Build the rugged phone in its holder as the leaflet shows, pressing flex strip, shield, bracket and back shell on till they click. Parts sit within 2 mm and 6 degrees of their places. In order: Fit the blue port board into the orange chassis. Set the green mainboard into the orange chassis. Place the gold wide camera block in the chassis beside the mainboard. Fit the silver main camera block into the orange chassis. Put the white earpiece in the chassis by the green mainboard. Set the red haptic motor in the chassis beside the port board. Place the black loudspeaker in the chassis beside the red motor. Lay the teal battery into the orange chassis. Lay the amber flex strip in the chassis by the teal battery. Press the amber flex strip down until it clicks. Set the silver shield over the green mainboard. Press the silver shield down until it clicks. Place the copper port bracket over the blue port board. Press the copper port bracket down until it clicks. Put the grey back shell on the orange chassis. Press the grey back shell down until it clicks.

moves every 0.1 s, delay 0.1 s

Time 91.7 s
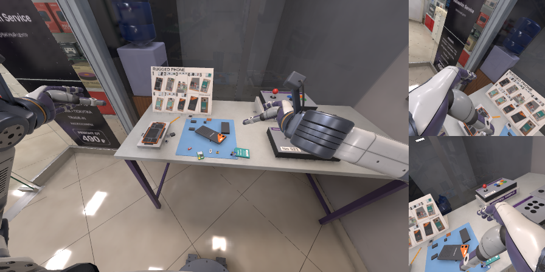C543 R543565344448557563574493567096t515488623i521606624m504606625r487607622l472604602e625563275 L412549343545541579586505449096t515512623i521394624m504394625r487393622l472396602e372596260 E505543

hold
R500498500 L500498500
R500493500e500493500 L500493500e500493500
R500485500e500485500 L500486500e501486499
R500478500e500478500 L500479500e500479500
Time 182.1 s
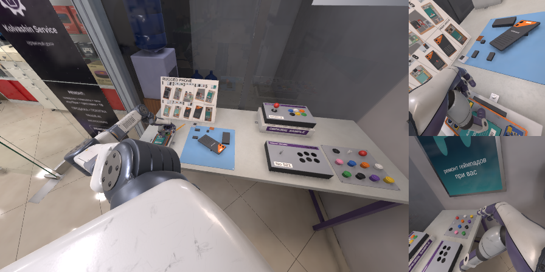C546 R617564265518557580598493482096t515488623i521606624m504606625r487607622l472604602e613562158 L443654402513598487436499423029t516483608i516422610m506457575r490459566l478460559e405593312 E557546

L510503523502457502500t501489499i501510498e510525489
L509502523502459502500t501490500i501512500e513521497
L509503523502459503500t501494500i502511500e517520505
L510503525501455504500i501505500e527524513
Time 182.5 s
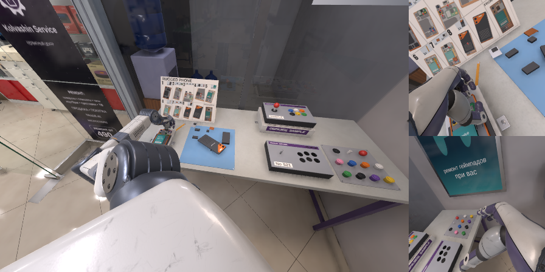C546 R617564265518557580598493482096t515488623i521606624m504606625r487607622l472604602e613562158 L447655412515599498491499400010t517471607i517434608m506457575r490459566l479461560e410602311 E557546

L511503526500452504500t500497500i500504500
L512504529500449504500t499505499i500503499m500500499r500500499l500499499
L512508530500449504500t500502500i500502500m500499500r500501500
L510514524500459504500t500502499i500501499m500499500
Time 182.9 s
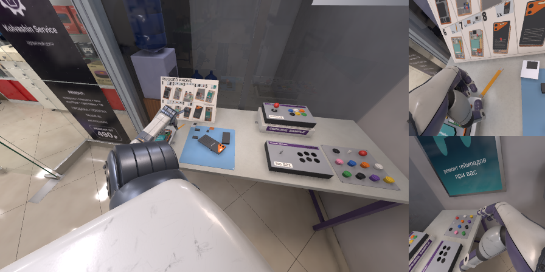C546 R617564265518557580598493482096t515488623i521606624m504606625r487607622l472604602e613562158 L451658423510599505557499418010t517472606i518438608m506457574r490460566l479461559e429612322 E557546

L507520517499471503500t500498499i500502499m500500498r500500498l500500499
L503517508499485502500t500498500i500501500m500501500r500499500l500500501
L500507502500494501500t500499500i500502500m500500499r500499499l500500499
Lt501498501i500499501m500500501r500500501l500500501
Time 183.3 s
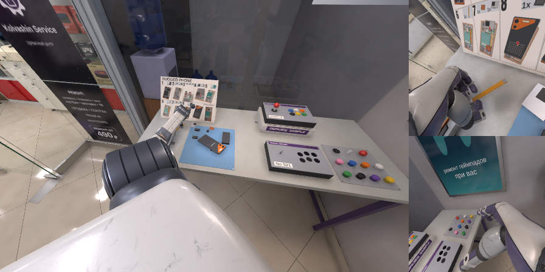C546 R617564265518557580598493482096t515488623i521606624m504606625r487607622l472604602e613562157 L453664427506600507577500436007t517470606i518439607m506457573r490459565l479460559e440614329 E557546

L500500500t500498500
hold
Lt500499500
L500501500
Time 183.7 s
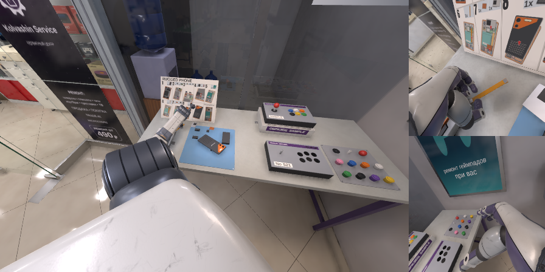C546 R617564265518557580598493482096t515488623i521606624m504606625r487607622l472604602e613562157 L453664428505600507577500436006t517468606i518438608m506457574r490460566l478461560e440614330 E557546

L497506502
L495512505500499500500
L495514506
L498513504
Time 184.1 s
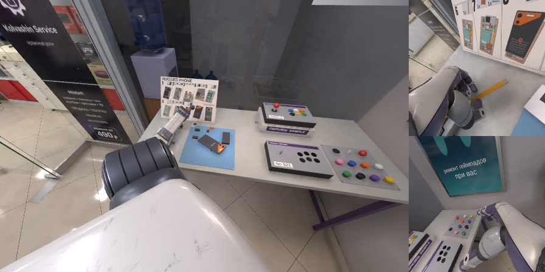C546 R617564265518557580598493482096t515488623i521606624m504606625r487607622l472604602e613562158 L452668429506600507578500437006t518468606i518438608m506457574r490460566l478461560e442614331 E557546

L499509501
hold
hold
Lt500495500i500505500
